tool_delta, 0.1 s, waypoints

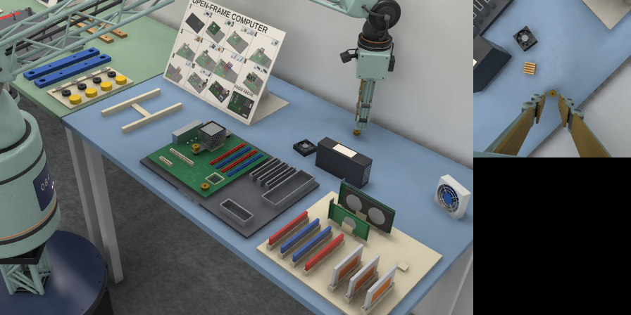R 377 903 1366, 0 100 0, 15 0 99, 36. Base. Camera 1744, 0 61 79, 100 -1 0

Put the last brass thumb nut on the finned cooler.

R499500511 B500500500
